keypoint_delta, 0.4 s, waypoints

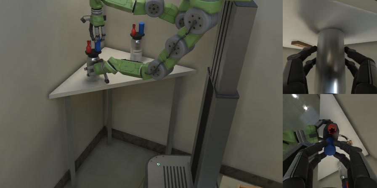R -195 861 1776, 1 100 0, -51 0 86, 14, tips 18 -14 147, 18 16 147, -18 16 147, -18 -16 147. L -215 1057 1765, -49 54 69, -82 0 -58, 67, tips 18 43 146, 18 -40 147, -18 -39 147, -18 43 147. Base. Camera 1942, 3 57 82, 100 -6 0

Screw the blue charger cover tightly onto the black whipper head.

R502499501484499507514500488t500508497i500489496m500488495r500513495 L501500499511499510487499493t500482497i499530493m499530493r500467493 B500500500
